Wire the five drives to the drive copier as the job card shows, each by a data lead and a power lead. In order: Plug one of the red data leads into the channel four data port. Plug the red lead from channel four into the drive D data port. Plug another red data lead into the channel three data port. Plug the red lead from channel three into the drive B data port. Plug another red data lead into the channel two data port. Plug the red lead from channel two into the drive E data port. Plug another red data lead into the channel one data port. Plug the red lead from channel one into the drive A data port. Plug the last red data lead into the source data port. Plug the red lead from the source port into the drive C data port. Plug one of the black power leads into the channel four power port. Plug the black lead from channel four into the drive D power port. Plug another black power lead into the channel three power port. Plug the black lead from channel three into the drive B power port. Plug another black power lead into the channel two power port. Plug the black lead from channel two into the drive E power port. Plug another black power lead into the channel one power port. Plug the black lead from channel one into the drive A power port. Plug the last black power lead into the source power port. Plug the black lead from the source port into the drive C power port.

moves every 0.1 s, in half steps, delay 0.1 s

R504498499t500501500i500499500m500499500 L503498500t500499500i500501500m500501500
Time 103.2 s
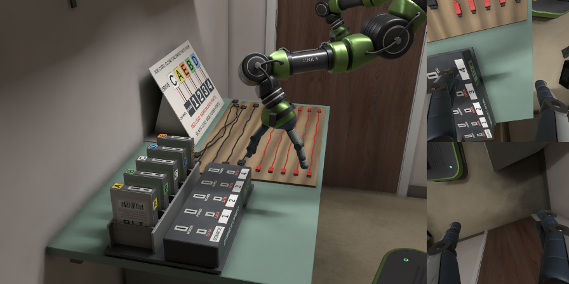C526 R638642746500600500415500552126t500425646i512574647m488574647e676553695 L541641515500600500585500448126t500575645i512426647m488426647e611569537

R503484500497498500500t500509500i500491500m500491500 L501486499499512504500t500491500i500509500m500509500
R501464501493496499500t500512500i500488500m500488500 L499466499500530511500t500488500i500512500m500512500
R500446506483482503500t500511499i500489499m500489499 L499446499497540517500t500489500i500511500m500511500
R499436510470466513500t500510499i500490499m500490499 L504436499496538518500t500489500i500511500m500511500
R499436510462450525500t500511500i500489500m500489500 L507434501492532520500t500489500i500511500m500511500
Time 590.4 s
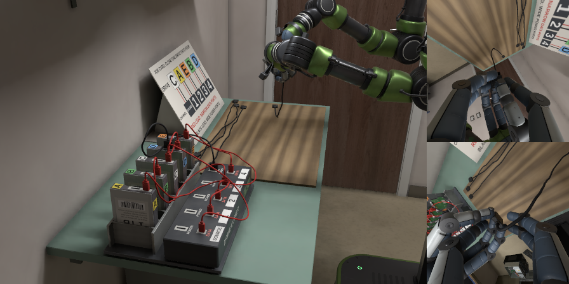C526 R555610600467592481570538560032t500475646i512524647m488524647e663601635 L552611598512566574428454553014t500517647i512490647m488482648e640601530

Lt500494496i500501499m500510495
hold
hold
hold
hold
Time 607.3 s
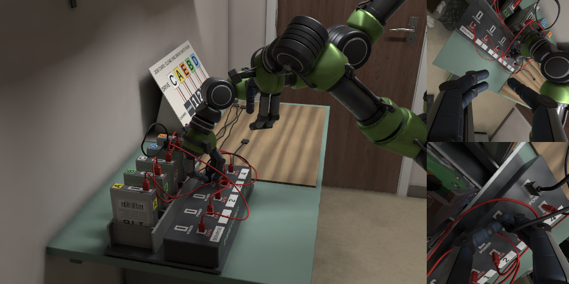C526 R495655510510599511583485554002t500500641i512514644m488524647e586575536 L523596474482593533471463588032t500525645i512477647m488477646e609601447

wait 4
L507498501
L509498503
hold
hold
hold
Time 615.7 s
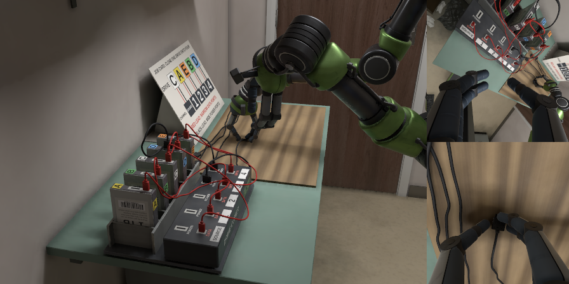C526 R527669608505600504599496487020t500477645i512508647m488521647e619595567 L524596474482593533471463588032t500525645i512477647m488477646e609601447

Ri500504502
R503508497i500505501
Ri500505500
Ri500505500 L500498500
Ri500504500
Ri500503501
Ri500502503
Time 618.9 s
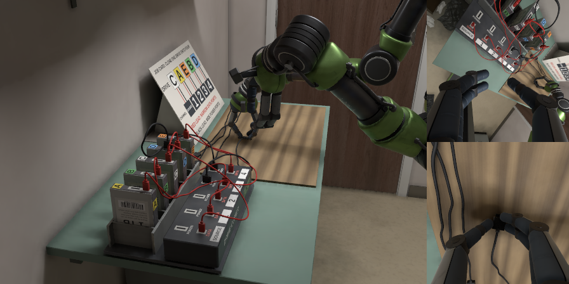C526 R527666607505600504599496487015t500483647i512513645m488518647e620596567 L523595474482593533471463588032t500525645i512477647m488477646e609601447

R501470499
hold
hold
hold
hold
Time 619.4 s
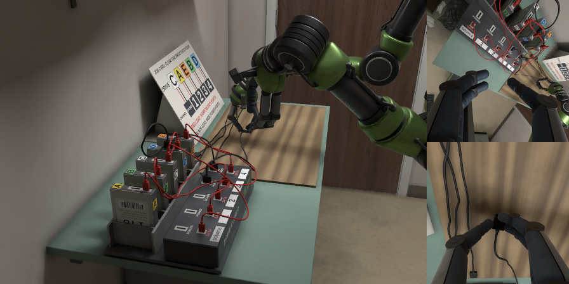C526 R527660607505600504599496487012t500484646i512509646m488517647e621596566 L523595474482593533471463588032t500525645i512477647m488477646e608601447

hold
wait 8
R501492499 L503500506
R501462499 L509502537500504494500
R503428497497500503500 L518504573501508487500
R507408490490500507500 L524506607501512484500
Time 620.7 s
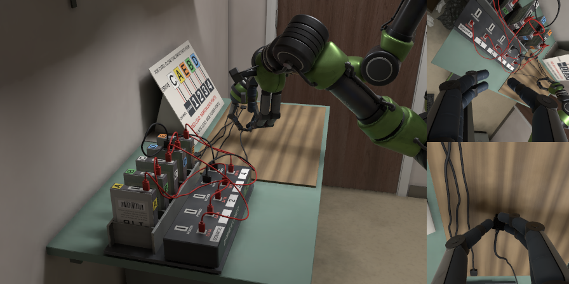C526 R527656607504600504599496487012t500484646i512509646m488517647e621596566 L524596479485593534472464589032t500525645i512477647m488477646e608601447

R514408480482500510500 L529506625503512483500
R519420469473496513500 L533506632501512484500
R525430460469494517500 L536506635500510486500
R529438453465492522500 L537506637500510489500
R532442447462490525500 L537506637501508493500
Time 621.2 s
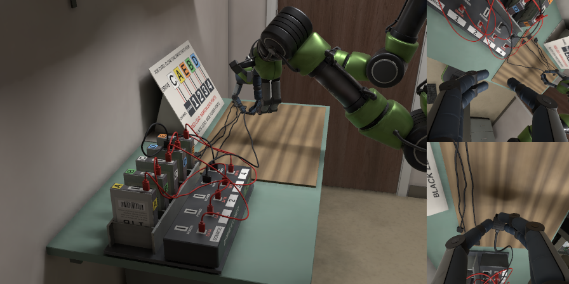C526 R530641601496599489599503489012t500484646i512509646m488517647e625597566 L530597502497594534474467591032t500525645i512477647m488476646e605600450

R532444444461490526500 L539506635501508496500
R533446443462488527500 L540504634501506499500
R535448442462488527500 L541504635501504501500
R536448443464488529500 L543504634501504504500
R537448441465488530500 L543504634502504510500
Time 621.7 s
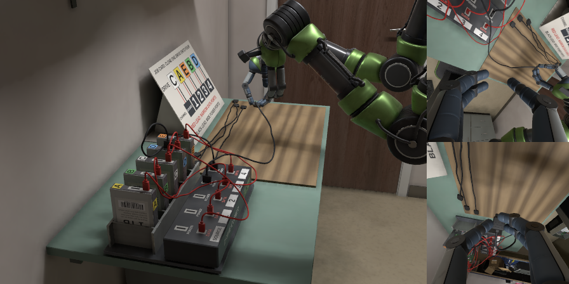C526 R536630590480591463598520494012t500484646i512509646m488517647e634600562 L538599530501594533478468592032t500525645i512477647m488476646e602599456

R539448440465488530500 L544502632502504513500
R539446443466488532500 L544502630503502517500
R537448444468490530500 L544500624504502518500
R535454453471492527500 L540500608504502518500
R529462459476494522500 L534498586506502517500
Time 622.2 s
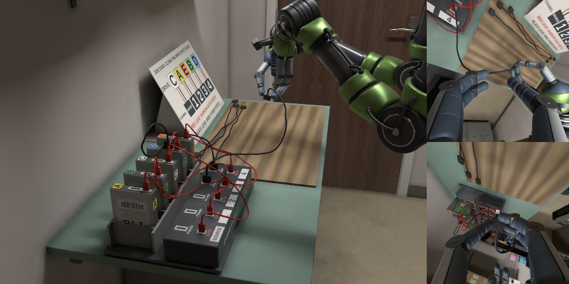C526 R543619578466574442592539495012t500484646i512509646m488517647e644601557 L546600556493594534483465592032t500525645i512477647m488476646e602598465

R519476474483496514500 L522500555
R510486484
hold
L501498499501500501500
hold
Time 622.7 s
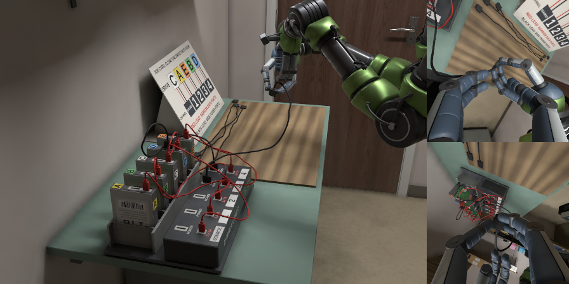C526 R546615574461565435589546493012t500484646i512509646m488517647e648601553 L549600566488593536486463592032t500525645i512476647m488476646e602597469

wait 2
L501498499
L500506500
L497522503
L494536506
L494542509
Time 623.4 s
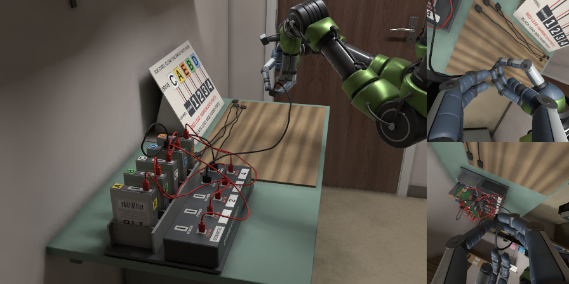C526 R546615574461565435589545493012t500484646i512509646m488517647e648601553 L549601566488592536486462592032t500525645i512476647m488476646e602597468

L494546509501498501500
Rt500501499m500499499 L494546509
Rt500502498m500498499 L494544509
Ri500499501m500496499 L494540509
Rt500503498m500494498 L496532507i500503499
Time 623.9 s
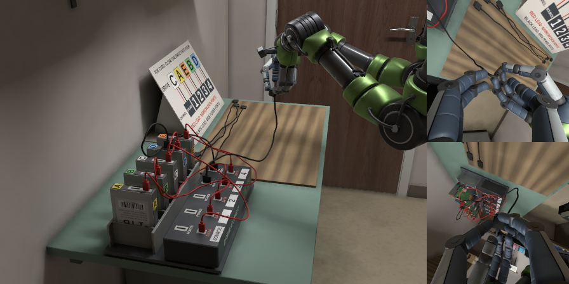C526 R546615574461565435589545493013t500483646i512509646m488518647e648601554 L547610568487592536485462591033t500525645i512474647m488476646e604598467

Rt500503499i500497501m500493498 L499522504i500504499
Rt500501500i500496500m500498499 L500512503
Rt500500501i500495499m500502501 Li500504500
Rt500499501i500496497 Li500504500
Ri500497496m500503501 Li500505500
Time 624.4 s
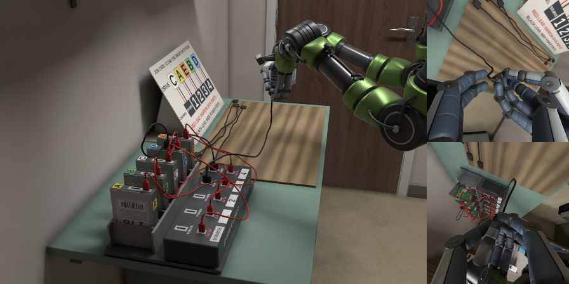C526 R546615574461565435589545493008t500485645i512507648m488513646e648601554 L547614569487592536485462591033t500525645i512474646m488476646e604598466

Ri500500496
Ri500502498 Li500506500
Rt500501500i500504500
Rt500502500i500505503 L503498500i500506499
Ri500504505 Li500506499
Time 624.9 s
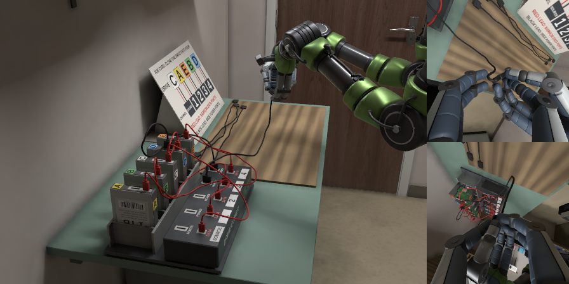C526 R546615574461565435589546493011t500484646i512507644m488516647e648601554 L547615569487592536485462591033t500525645i512475647m488476646e604598466

Rt500501500i500499504 Lt500494500i500507499m500491500
Ri500495503 Lt500475496i500524493m500481500
Rt500499500i500491500 Lt500471492i500527488
Ri500488497 Lt500476492i500525488
Ri500489493 Lt500470484i500521489
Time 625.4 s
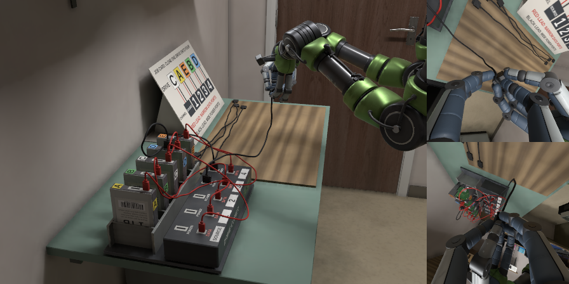C526 R546615574461565435589545493011t500484646i512509650m488516647e648601553 L547615570487592536485462591018t500510644i512487644m488462647e604598466

Ri500497496 Lt500469480i500524486
R501498499501500501500i500505497 Lt500468475i500524485
R501498499i500506499 Lt500468472
Ri500504501 Lt500469471
Lt500471470
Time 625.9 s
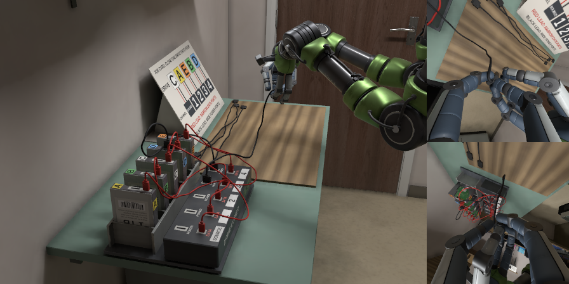C526 R546615574461565435589546493012t500484646i512507645m488518647e648601553 L547615570487592536485462591009t500496638i512482644m488458646e604598466

Lt500473472
hold
hold
hold
hold
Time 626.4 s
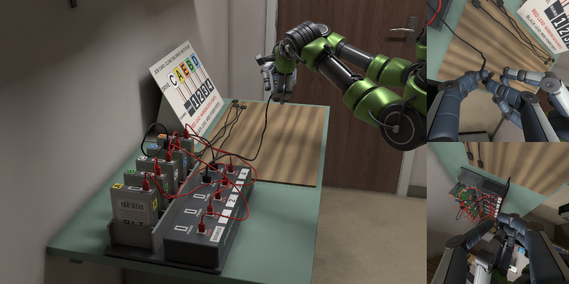C526 R546615574461566435589546493011t500484646i512508646m488517647e648601553 L547615570487592536485462591000t500478622i512491640m488458646e604598466

Ri500500501 L501498496t500519517i500519488
Rm500499500 Li500519488
Rm500498500 Li500518488
L503498497
Rm500497499
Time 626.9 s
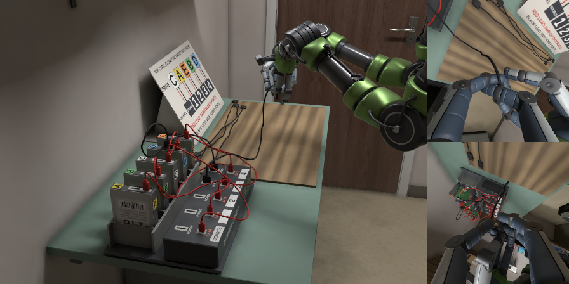C526 R546615574461566435589546493011t500484646i512508647m488517647e648601553 L547615569487592536485462591000t500483627i512503635m488458646e604598466

Ri500501499
hold
Ri500502499m500498499 Li500512490
hold
Rm500499499 Li500512489
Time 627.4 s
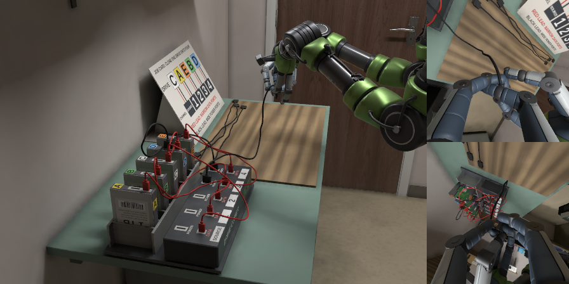C526 R546615574461566435589546493011t500484646i512508646m488516646e648601553 L547614569487592536485462591000t500484627i512504634m488458646e604598466

hold
R500502500 L500502500
R500508503i500499502m500500501 L501508504
R499520510 L500520511
R499534518i500498503 L499534518
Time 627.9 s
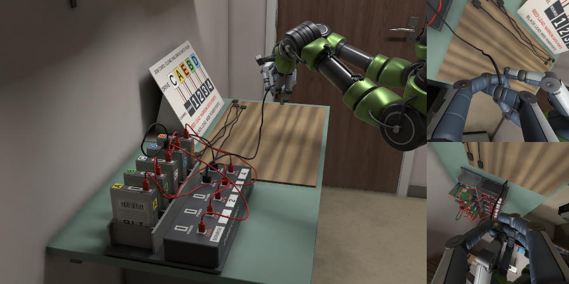C526 R546615574461566435589546493011t500484646i512509646m488516646e648601554 L547615570487592536485462591000t500484627i512504634m488458646e604598466

R498548525i500498501m500500501 L496548527
R496558533i500498500 L495558534
R495566537i500499498m500499500 L493566538
R493572541i500501497m500499499 L493572541
R493576541i500504497 L495574543
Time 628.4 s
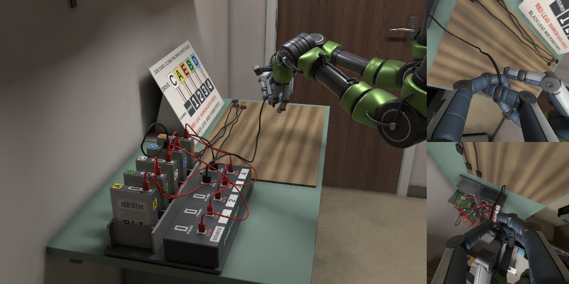C526 R544626581461565435589546493010t500484646i512506647m488517648e644601557 L545626576487592536485462591000t500484627i512504634m488458646e602597470

R495576543i500505497m500500499 L495576543i500513489
R495576543m500500498 L495576543
R495576543i500503501m500499498 L495576543
R493576541i500501504 L495578543
R494576544i500494503m500497500 L494576544
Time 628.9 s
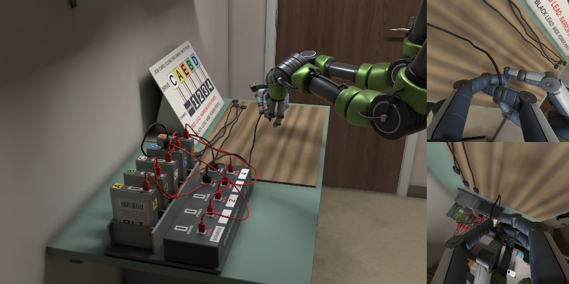C526 R543641589461565435589546493013t500484646i512510644m488517646e640600562 L544640584487592536485462591000t500484627i512504634m488458646e600595475

R493576541i500490501m500498501 L493574541
R495572540i500490501m500500501 L495570540
R495566537m500501501 L496566535
R495556531i500498500 L496558533
R498546525i500504498m500501501 L496548527
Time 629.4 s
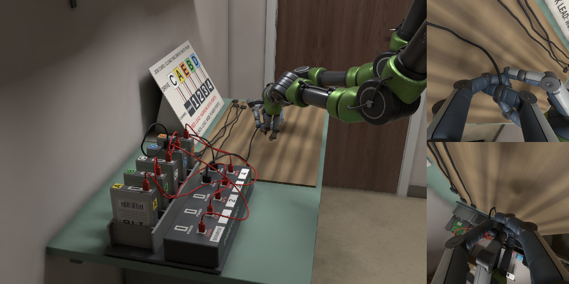C526 R542656598461565435589546493008t500484646i512502648m488516646e632598571 L543656593487592536485462591000t500484627i512504634m488458646e596591484

R497536520i500513499m500501501 L497536520
R499524513i500513499 L499526513i500513488
Ri500513498
R501504499i500510498m500498499
Ri500503500
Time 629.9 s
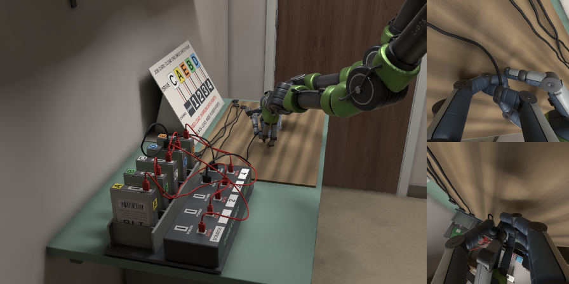C526 R541664602461565435588546493014t500484646i512513646m488518648e628596578 L542664598487592536485462591000t500484627i512505634m488458646e592586492

Ri500495502
Ri500491502
Ri500490501
Ri500486499
Ri500485498
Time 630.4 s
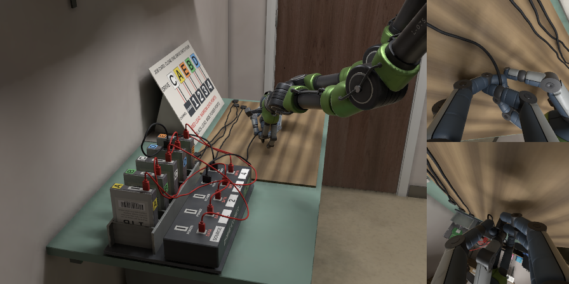C526 R541664602461566435589546493012t500484646i512510647m488516647e628596578 L542664598487592536485462591000t500484627i512505634m488458646e592586492

Ri500486497
Ri500490496
Ri500499496 Li500514488
Ri500511499 Li500515486
Ri500513499 Li500516485
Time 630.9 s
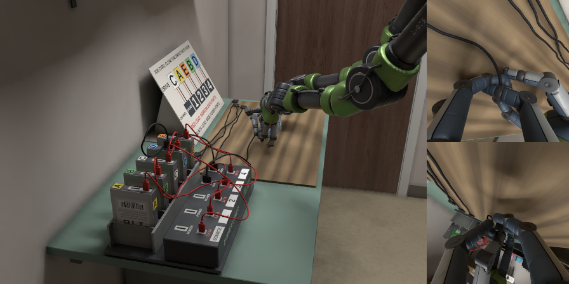C526 R541664602461566435589546493008t500484646i512501645m488516647e628596578 L542663598487592536485462591000t500484627i512505633m488458646e592586492

Ri500514499
Ri500514501
Ri500510504
Ri500501505
Ri500492502
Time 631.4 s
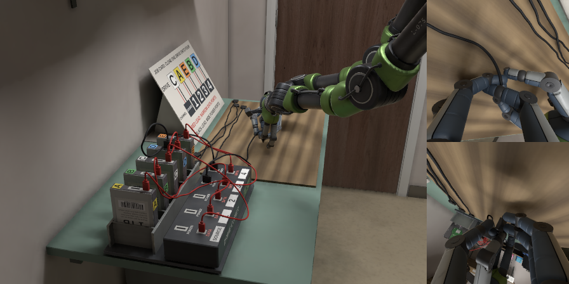C526 R541664602461566435589546493017t500484646i512520647m488516647e628596578 L542664598487592536485462591000t500484628i512506633m488458646e592586492

R501498499t500492500i500503499m500507500
R503496500t500481499i500514498m500514500
R503492503t500480499i500517498m500513500
R504490504t500489499i500510499
R504490504t500499500
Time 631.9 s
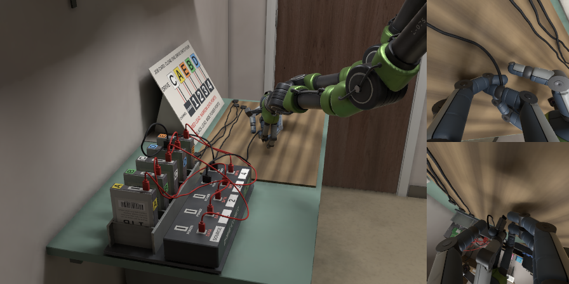C526 R541664603461565435589546493041t500468645i512527647m488527647e628596578 L542664598487592536485462591000t500485628i512506633m488458646e592586492

R506490503t500503501
R506486506
R510480513t500502500
R513472518
R516468521
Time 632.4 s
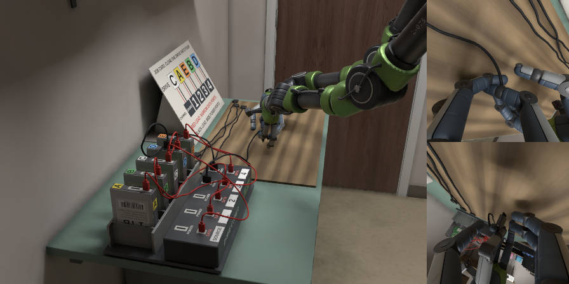C526 R542662604461565435589546493045t500468646i512531647m488530647e628596578 L542664598487592536485462591000t500485628i512506633m488458646e592586492

R516466521
R516466521
R513470518
R509478511
R506488503
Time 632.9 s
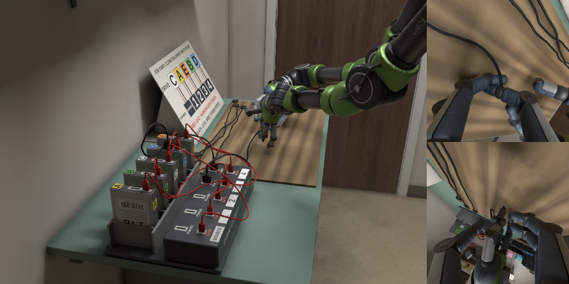C526 R545655609461566435589546493045t500469645i512531646m488530647e630596578 L542664598487592536485462591000t500485628i512506633m488458646e592586492

hold
hold
Lt500500502i500504500
Lt500515513i500477512
Lt500534518i500474512
